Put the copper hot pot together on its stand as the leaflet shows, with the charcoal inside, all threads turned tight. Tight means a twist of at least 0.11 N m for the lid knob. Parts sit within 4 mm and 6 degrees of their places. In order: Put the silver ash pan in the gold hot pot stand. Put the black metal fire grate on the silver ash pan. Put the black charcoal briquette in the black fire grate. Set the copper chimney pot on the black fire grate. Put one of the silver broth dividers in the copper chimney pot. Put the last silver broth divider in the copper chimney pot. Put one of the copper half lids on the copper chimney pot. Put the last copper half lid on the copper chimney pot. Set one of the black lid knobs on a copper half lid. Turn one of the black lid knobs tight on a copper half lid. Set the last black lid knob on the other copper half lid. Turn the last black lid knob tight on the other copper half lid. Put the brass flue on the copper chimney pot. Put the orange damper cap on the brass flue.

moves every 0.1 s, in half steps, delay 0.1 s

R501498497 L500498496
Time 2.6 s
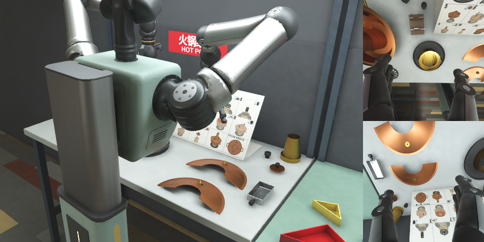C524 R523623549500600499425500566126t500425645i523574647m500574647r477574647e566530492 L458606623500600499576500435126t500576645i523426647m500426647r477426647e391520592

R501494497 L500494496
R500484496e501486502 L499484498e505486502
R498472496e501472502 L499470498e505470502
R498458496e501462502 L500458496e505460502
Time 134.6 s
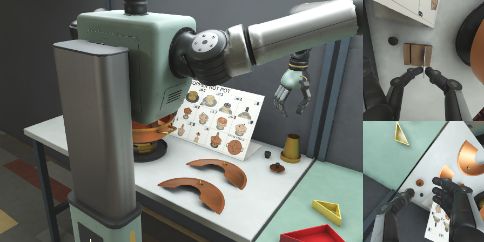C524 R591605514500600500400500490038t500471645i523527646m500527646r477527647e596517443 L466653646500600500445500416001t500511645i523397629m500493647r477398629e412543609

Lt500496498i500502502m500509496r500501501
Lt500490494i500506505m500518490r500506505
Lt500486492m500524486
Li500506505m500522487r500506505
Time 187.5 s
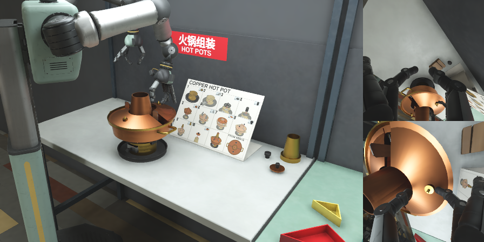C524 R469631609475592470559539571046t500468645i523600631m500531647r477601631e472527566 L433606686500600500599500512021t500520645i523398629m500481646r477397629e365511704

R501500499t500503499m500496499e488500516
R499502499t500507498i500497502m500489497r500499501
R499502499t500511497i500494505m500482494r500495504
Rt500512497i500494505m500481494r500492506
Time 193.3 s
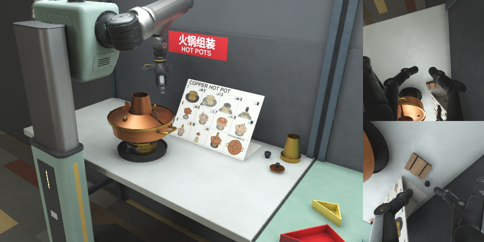C524 R474640662506599491485510598044t500468645i523603629m500530647r477602629e496523613 L394605707500600500582500558021t500520645i523398629m500481646r477397629e325511691

R551586501503450490500e515578505
R549584500501454491500e513578502
R540574500503462490500e514576497
R529556498502474493500e508560497
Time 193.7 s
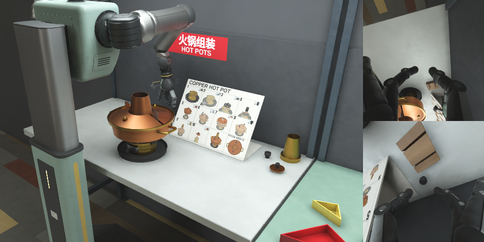C524 R485659663515599496451511587044t500468645i523603629m500530647r477602629e498538614 L394605707500600500582500558021t500520645i523398629m500481646r477397629e325510691

R516536496501484496500e501538497
R506516498e498520501
Re500514500
hold
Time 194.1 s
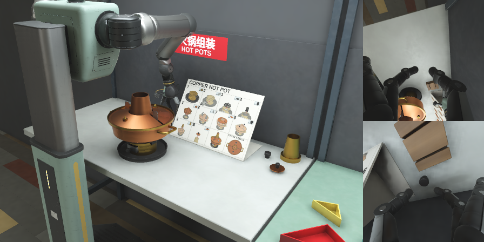C524 R488666663518598498443513581044t500468645i523603629m500530647r477602629e499547613 L394605707500600500582500558021t500520645i523398629m500481646r477397629e325511691

R501498496
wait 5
R499498498
hold
hold
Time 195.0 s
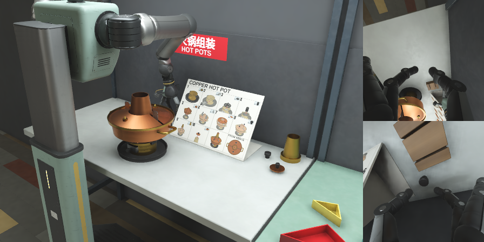C524 R488666663518598498443512581044t500468645i523603629m500530647r477602629e500548613 L394605707500600500582500558021t500520645i523398629m500481646r477397629e325511691

R499500498
hold
R499500498
R502512499
R504528499500502500500e499540496
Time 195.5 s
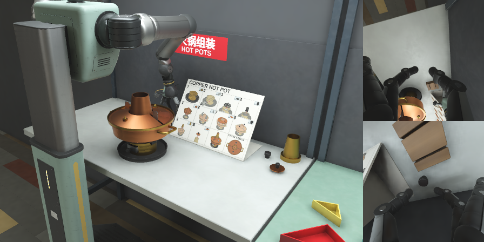C524 R488667663518598498443512581044t500468645i523603629m500530647r477602629e499548613 L394605707500600500582500558021t500520645i523398629m500481646r477397629e325511691

R506538498e501556491
R510544499502502499500e500554489
R509540497502502499500
R507532495
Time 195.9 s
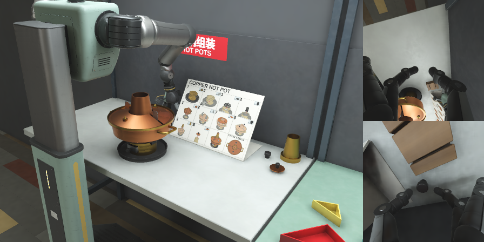C524 R489676663518598498444512582044t500468645i523603629m500530647r477602629e499558612 L394605707500600500582500558021t500520645i523398629m500481646r477397629e325511691

R503516497
hold
R499498498
hold
Rt500501500m500498500
Rt500505500m500495500
Rt500508500m500491500
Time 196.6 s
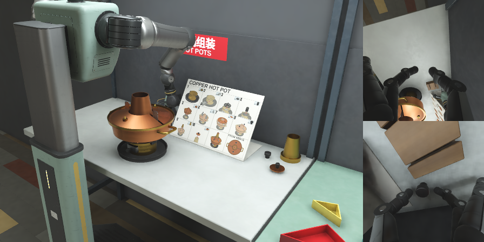C524 R490679663518598498445512582044t500468645i523603629m500530647r477602629e499561612 L394605707500600500582500558021t500520645i523398629m500481646r477397629e325511691

Rt500511500m500495500
Rt500504500m500495500
Rt500504500m500495500
Rm500495499
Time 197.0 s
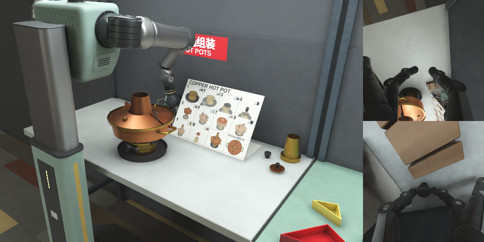C524 R490679663518598498445512582028t500477645i523603629m500523647r477602629e499561612 L394605707500600500582500558021t500520645i523398629m500481646r477397629e325511691

Rt500507498i500498502m500489496r500496503
Rt500512496i500494505m500483493r500494505
Rt500513496i500493506m500482493r500494505
Rt500513496i500494505r500494505
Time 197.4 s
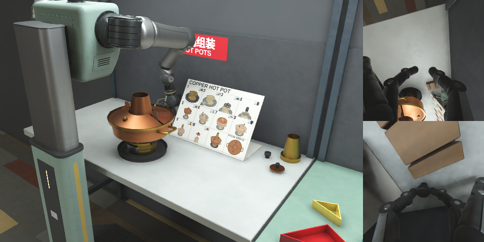C524 R490679663518598498445512582024t500478644i523601631m500520646r477599632e499561612 L394605707500600500582500558021t500520645i523398629m500481646r477397629e325511691

Ri500494505m500482493r500494505
Ri500493505r500493505
Rr500493504
Rr500494504
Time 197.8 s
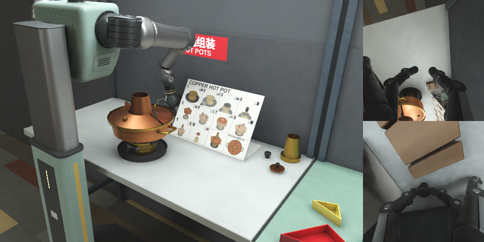C524 R490679663518598498445512582023t500479644i523593637m500520646r477592638e499561612 L394605707500600500582500558021t500520645i523398629m500481646r477397629e325511691

R499496498i500496502r500493504
R499484498i500496502r500493504
R501466497i500496502r500496502
R501444497i500495503r500497501
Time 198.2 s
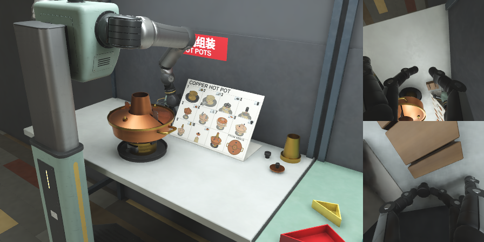C524 R490678663518598498445512582023t500479644i523587641m500520646r477584643e499560612 L394605707500600500582500558021t500520645i523398629m500481646r477397629e325511691

R501426496i500495503r500497501
R501408496
R501396496r500497501e516434492
R499390498e512428492
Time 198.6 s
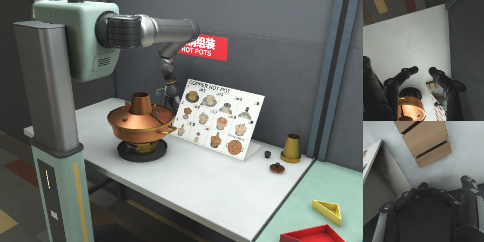C524 R490662663518598498445512582023t500479644i523582644m500520646r477580644e504551609 L394605707500600500582500558021t500520645i523398629m500481646r477397629e325511691

R499390498e506418492
R501394496e497414492
R501392497e490408491
R501392496e487412488
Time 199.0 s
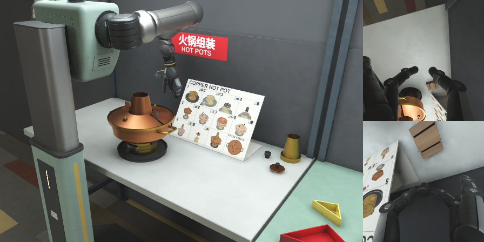C524 R490638664518598499445511582023t500479644i523581644m500520646r477578645e506532607 L394605707500600500582500558021t500520645i523398629m500481646r477397629e325510691

R501390496e482412485
R501398496e479422484
R501406497e479434484
R501432496e479450488
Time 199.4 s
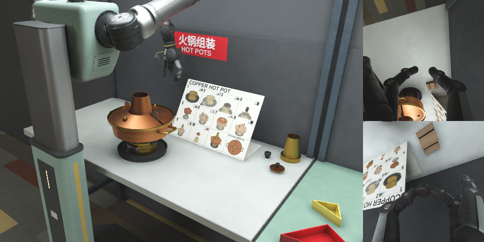C524 R490615663518598499445512583023t500479644i523581644m500520646r477578645e503512602 L394605707500600500582500558021t500520645i523398629m500481646r477397629e325511691

R501456496e479460495
R501478497e485480501
hold
hold
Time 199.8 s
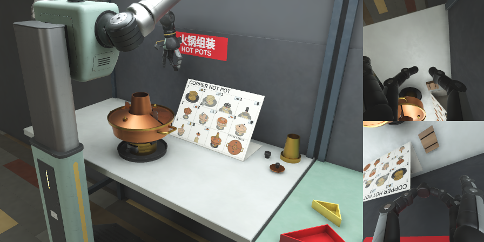C524 R490604663518598498445512583023t500479644i523581644m500520646r477578645e499503600 L394605707500600500582500558021t500520645i523398629m500481646r477397629e325510691

hold
R499498496
hold
hold
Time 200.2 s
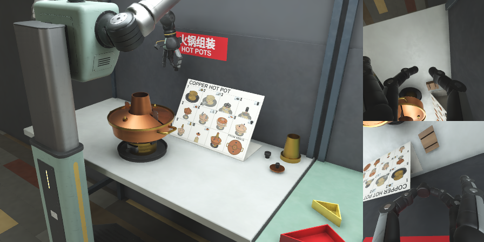C524 R490604663518598498445512583023t500479644i523581644m500520646r477578645e499503600 L394605707500600500582500558021t500520645i523398629m500481646r477397629e325511691

hold
R501498496
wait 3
B495498500
B485494500
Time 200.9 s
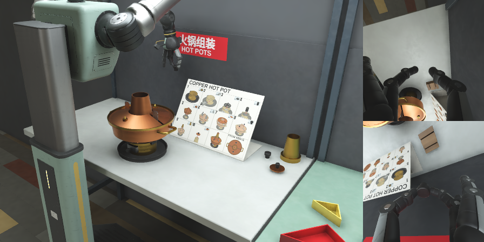C524 R490604663518598498445512583023t500479644i523581644m500520646r477578645e499503600 L394605707500600500582500558021t500520645i523398629m500481646r477397629e325511691

B474490500
B466487500
B457484500
B449481500
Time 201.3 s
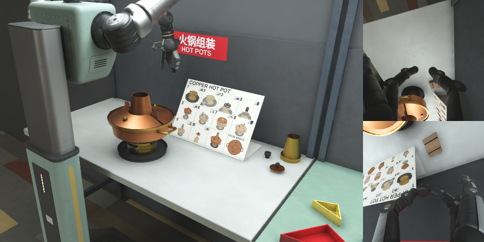C524 R487604654518598498445512583023t500479644i523581644m500520646r477578645e497503589 L391606697500600500582500558021t500520645i523398629m500481646r477397629e321510680

B445479500
B442478500
B439477500
B439477500
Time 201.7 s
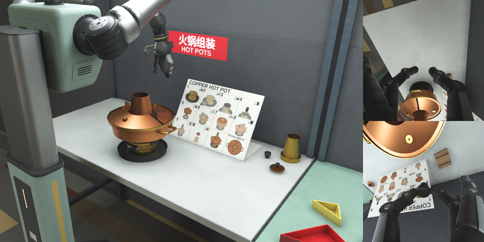C524 R479604628518598498445512583023t500479644i523581644m500520646r477578645e489503565 L383605672500600500582500558021t500520645i523398629m500481646r477397629e314511656

B441477500
B445479500
B451481500
B459484500
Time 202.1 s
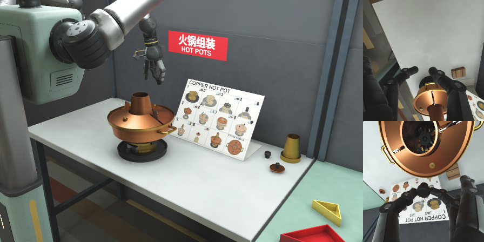C524 R471603601518598498445512583023t500479644i523581644m500520646r477578645e481503538 L375605645500600500582500558021t500520645i523398629m500481646r477397629e307511629

B466487500
B475491500
B486495500
hold
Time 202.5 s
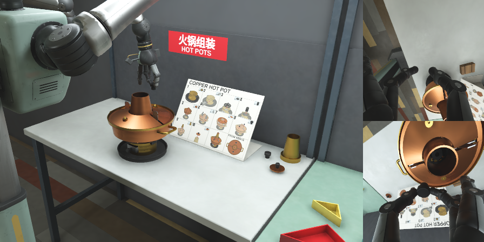C524 R467604585518598498445512583023t500479644i523581644m500520646r477578645e476503523 L371605629500600500582500558021t500520645i523398629m500481646r477397629e302511614

hold
Rt500512495m500483494
R499498496
hold
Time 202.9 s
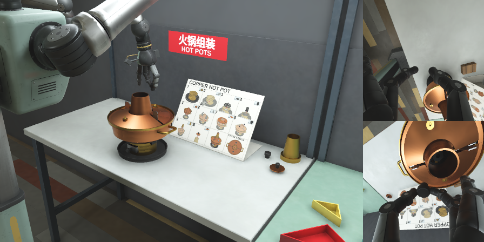C524 R466604585518598498445512583023t500479644i523581644m500520646r477578645e476503522 L370606629500600500582500558021t500520645i523398629m500481646r477397629e302511612

hold
hold
hold
hold
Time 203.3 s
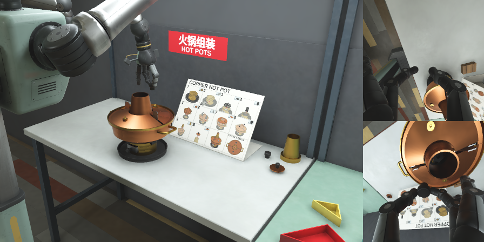C524 R466603584518598498445512583023t500479644i523581644m500520646r477578645e476503521 L370605628500600500582500558021t500520645i523398629m500481646r477397629e301511612

R494494494500488500500
R482486485499476503500
R468488477499460504500
R460494472499448504500
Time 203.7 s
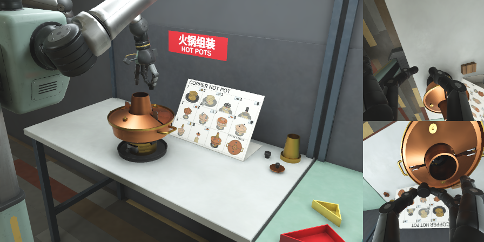C524 R464603584518598499437512577023t500479644i523581644m500520646r477578645e476502520 L370605629500600500582500558021t500520645i523398629m500481646r477397629e301511612

R456498471499442503500
R456502473501442502500e503486484
R457506475501442502500e503486486
R456508473501442502500e502490489
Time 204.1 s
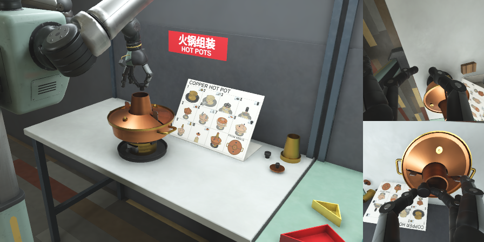C524 R455602579514599506411510544023t500479644i523581644m500520646r477578645e477498516 L370605628500600500582500558021t500520645i523398629m500481646r477397629e301511612

R456514471503442501500t500511496m500481493
R458522471502442499500
R458538472502442499500
R460556476504446499500
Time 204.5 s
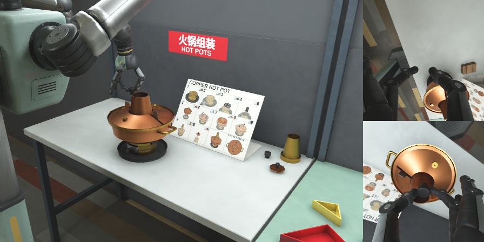C524 R445606573510599512401510501023t500479644i523581644m500520646r477578645e478497514 L370605628500600500582500558021t500520645i523398629m500481646r477397629e301511612

R470568481504460499500e499532528
R483568487502476499500
R490554491502488499500
R498534494502496499500
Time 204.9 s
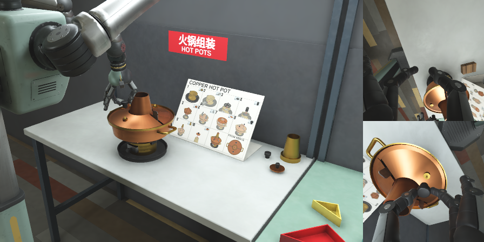C524 R438620570507598516405511470023t500479644i523581644m500520646r477578645e478504519 L370605628500600500582500558021t500520645i523398629m500481646r477397629e302511612

R501514496
R501502496500500500500
R499498496
hold
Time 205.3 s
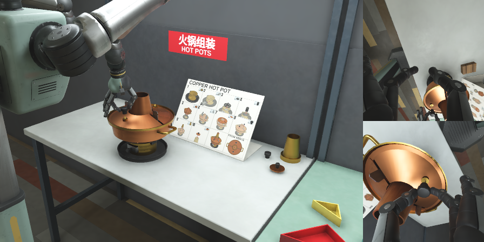C524 R438625570507598517406512468023t500479644i523581644m500520646r477578645e478507521 L370605628500600500582500558021t500520645i523398629m500481646r477397629e301511612

hold
hold
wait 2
R503500497
hold
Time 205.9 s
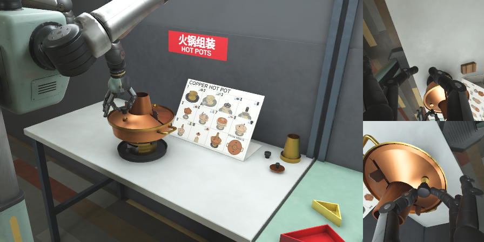C524 R437625570507598517406512468023t500479644i523581644m500520646r477578645e478507521 L370605628500600500582500558021t500520645i523398629m500481646r477397629e301511612

hold
R501498497
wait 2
R501506497504500505500
R501514497508500510500
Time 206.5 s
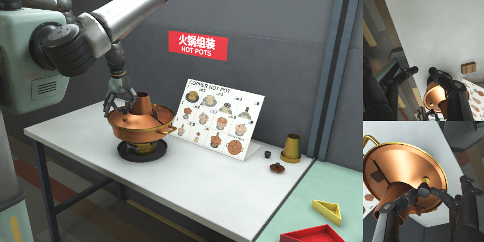C524 R438625570507598517406512468023t500479644i523581644m500520646r477578645e479507521 L370605628500600500582500558021t500520645i523398629m500481646r477397629e301511612

R502514495506500506500
R501514496503500503500
R499512498
R499510498
